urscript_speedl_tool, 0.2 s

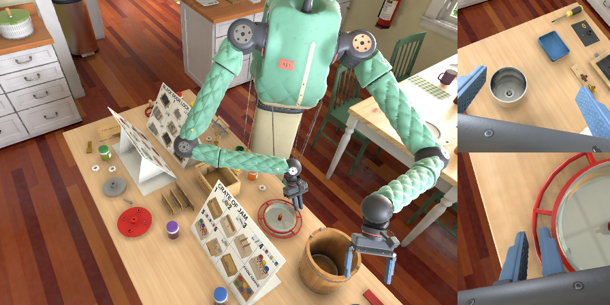R 397 1232 807, 26 84 -49, -89 1 -46, 15. L 465 908 356, -9 70 -71, -99 0 13, 110. Base. Camera 2053, 4 73 68, 100 -5 0

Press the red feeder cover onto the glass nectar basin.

speedl(in_tool([0.081, 0.062, -0.097, -0.14, 0.05, 0.17]), a=5) # right
rq_move(219) # right
speedl(in_tool([0.000, 0.000, 0.000, 0.00, 0.00, 0.00]), a=5) # left
rq_move(0) # left
set_base([0.000, 0.000, 0.00])
